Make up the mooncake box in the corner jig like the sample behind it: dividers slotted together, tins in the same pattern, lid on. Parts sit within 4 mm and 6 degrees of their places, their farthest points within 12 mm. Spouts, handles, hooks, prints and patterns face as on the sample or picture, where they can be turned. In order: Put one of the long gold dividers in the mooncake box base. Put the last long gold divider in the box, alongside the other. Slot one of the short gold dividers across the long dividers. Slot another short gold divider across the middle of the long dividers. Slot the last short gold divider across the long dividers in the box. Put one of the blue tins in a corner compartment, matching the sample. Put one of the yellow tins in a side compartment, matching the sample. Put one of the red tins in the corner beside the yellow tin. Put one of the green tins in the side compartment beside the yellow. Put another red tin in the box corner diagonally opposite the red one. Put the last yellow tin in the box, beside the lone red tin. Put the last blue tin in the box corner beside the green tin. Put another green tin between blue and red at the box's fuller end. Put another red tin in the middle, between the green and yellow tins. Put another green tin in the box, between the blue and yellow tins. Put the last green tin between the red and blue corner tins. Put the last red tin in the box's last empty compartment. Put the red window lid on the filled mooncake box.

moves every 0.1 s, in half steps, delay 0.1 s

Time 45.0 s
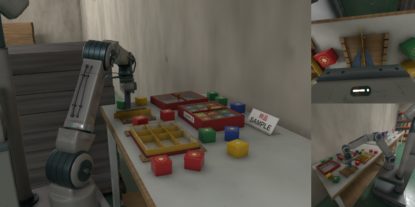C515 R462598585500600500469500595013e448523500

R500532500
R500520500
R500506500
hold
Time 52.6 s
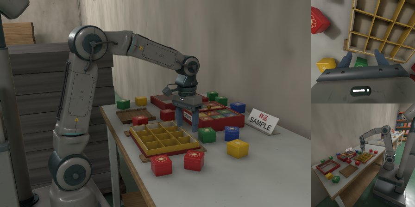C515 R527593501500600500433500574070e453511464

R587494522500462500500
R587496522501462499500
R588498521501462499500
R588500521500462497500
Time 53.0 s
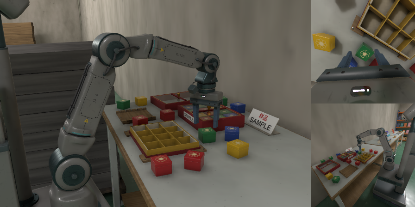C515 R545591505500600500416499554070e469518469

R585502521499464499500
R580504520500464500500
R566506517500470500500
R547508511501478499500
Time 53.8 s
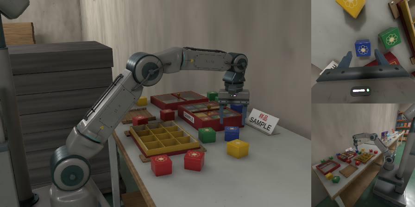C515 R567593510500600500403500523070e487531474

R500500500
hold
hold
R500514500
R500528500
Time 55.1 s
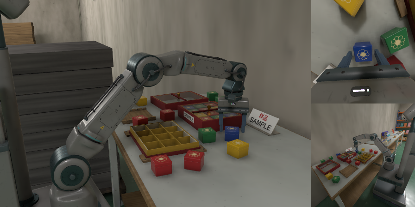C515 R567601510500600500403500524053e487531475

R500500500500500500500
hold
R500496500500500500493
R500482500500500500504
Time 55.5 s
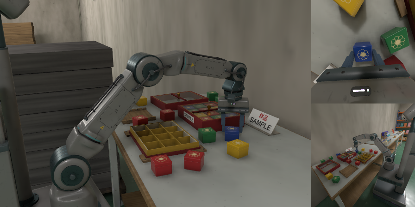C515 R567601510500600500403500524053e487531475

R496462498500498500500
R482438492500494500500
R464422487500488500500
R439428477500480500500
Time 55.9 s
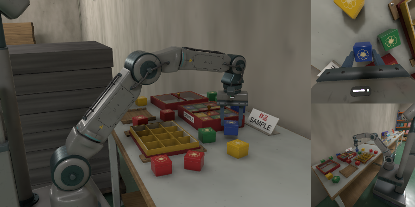C515 R564590509500600500402500520053e483528473

R418448468500472500500
R403470463500466500500
R399486461499464501500
R399502461499464501500
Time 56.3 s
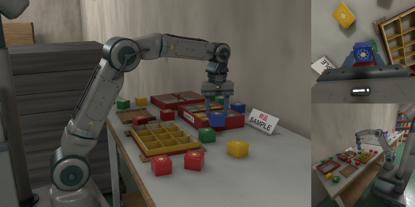C515 R545583502500600500400500497053e466516465

R400512463499466501500
R406520463500468500500
R416524465500472500500
R436524476500478500500
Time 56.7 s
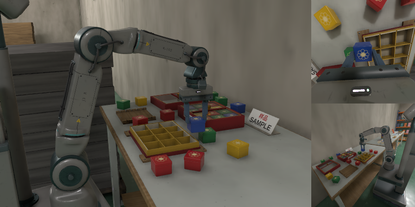C515 R526587495501600500403501475053e448509458

R460522485499486501500
R483514493
R495504497
hold
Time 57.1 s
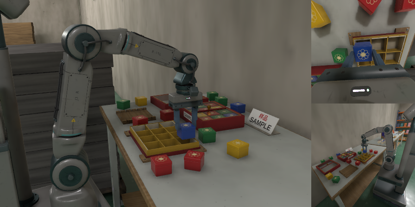C515 R521590493500600500405500469053e444508456

hold
hold
R500514500501498501500
R500528500
R499536499
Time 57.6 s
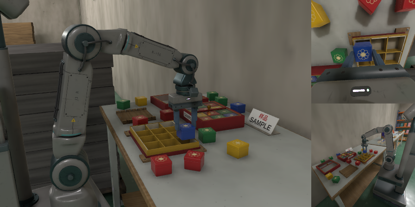C515 R521592493499600500405499468053e445508457

R499536499
R500534500
R501530501
R500518500
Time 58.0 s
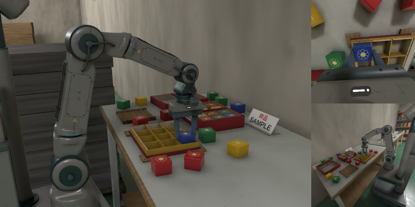C515 R521599493499600500405499468053e447509457

hold
hold
hold
R500500500500500500510
hold
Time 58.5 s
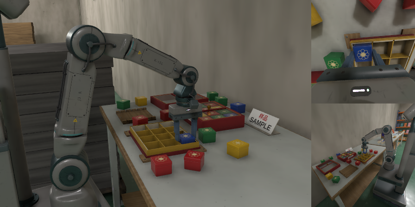C515 R521600493500600500405500468053e447509457

hold
hold
R501490499
R501474499
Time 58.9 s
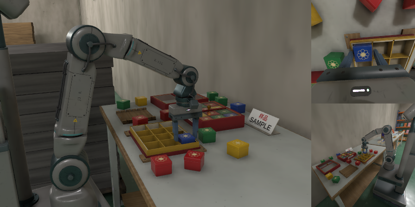C515 R521600493500600500405500468063e447508457

R516460494500498500500
R542458484500492500500
R572466473500488500507
R594472464500484500500
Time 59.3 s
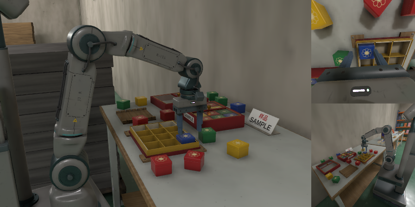C515 R528592490500600501407500463070e450509457

R606480460500480500500
R612486457500480500500
R610496458499480499500
R604506461499482499500
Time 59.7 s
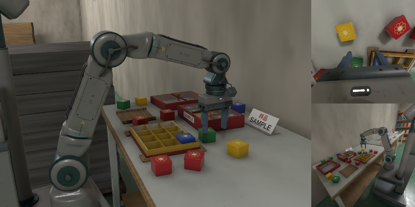C515 R550588481499600500413499451070e467515458

R587516468499486499500
R558524478501490499500
R529522490500494497500
R510512496
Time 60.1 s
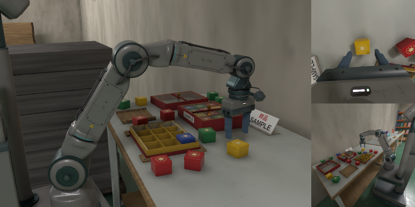C515 R563593476500600500417500444070e478521458

hold
R499500499500500500500
hold
hold
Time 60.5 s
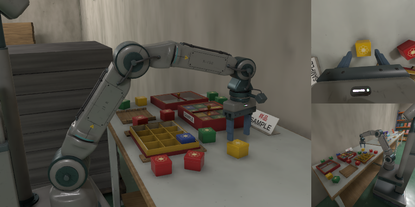C515 R564593476500600500417500444070e478521458

hold
R499514501500502500500
R497528500
R497536500500502500500
R499534499
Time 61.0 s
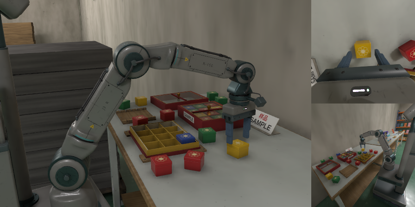C515 R563597476500600500417500445070e479522458

R500524500
R500512500
R500504500
hold
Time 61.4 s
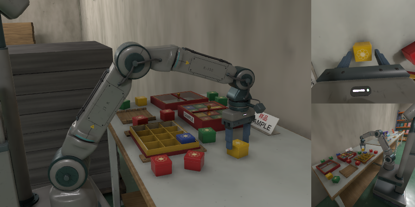C515 R563601476500600500417500445070e479522458

hold
R500500500500500500478
hold
hold
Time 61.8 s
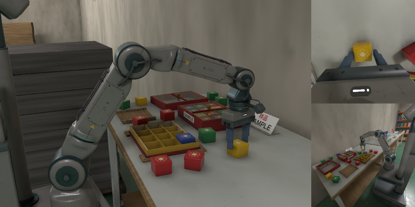C515 R563601476500600500417500445053e479522458

hold
R500488500
R500470500500500500493
R486452505500502500504
R461442510500504500500
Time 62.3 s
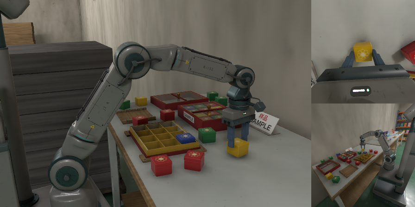C515 R563597476500600500416500445053e478521458

R432444517500506500500
R409456524500508500500
R396470528500510500500
R391480530501510501500
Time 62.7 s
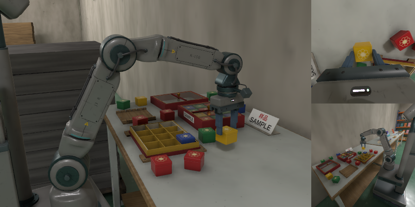C515 R549588480501600500414501449053e462513457

R389488529500510503500
R389494532500510503500
R389496532500510500500
R389498529500510500500
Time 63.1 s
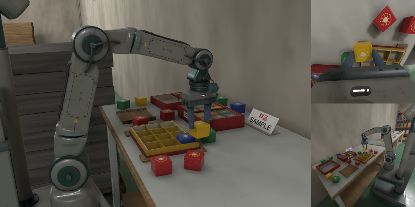C515 R526585487500600500410500456053e443508455

R389502529500510500500
R389506529500512503500
R392508529500510503500
R396510528501510501500
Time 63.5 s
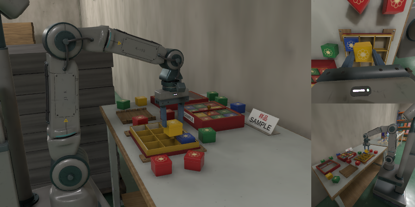C515 R503586493500600500407500463053e426506451

R414512523500508500500
R438514518500506500500
R467512511
R487506503501502501500
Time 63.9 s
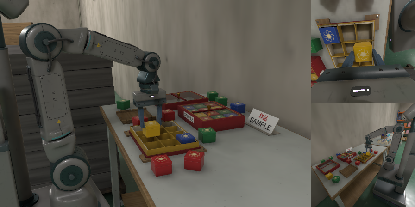C515 R488589497501600500405501468053e417507449

hold
hold
R500500500
hold
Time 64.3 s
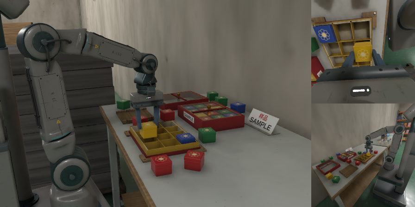C515 R487589497500600500405500468053e417507448

hold
R501514501499500501500
R500528503
R500536503
R501536501
R503536500
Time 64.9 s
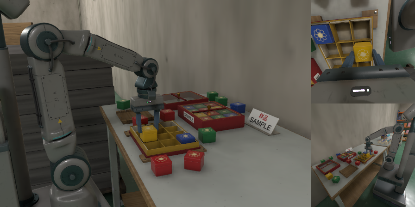C515 R487595498499600500405499468053e420506450

R501532499
R499518499
hold
hold
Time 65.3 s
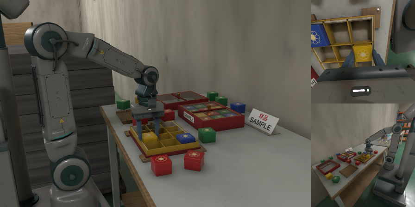C515 R487600498500600500405500468053e422506450

R500502500499500501510
hold
hold
hold
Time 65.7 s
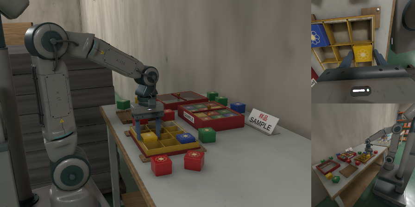C515 R487600498499600499405499468063e422506450

R500490500
R500476500
R502466490
R507466472
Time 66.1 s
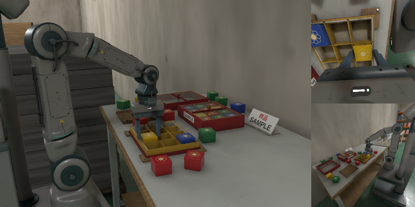C515 R487597498499600499405499468063e420506450

R513472446500500500507
R519478422
R523486405
R524492398e472504496
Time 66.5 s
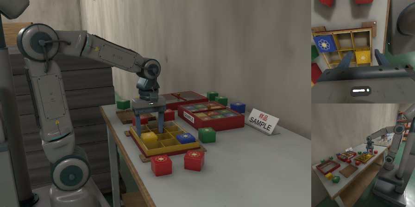C515 R490592485499600499405499468070e415507447

R524496398500500497500e479504500
R524498398
R524500401
R522506408
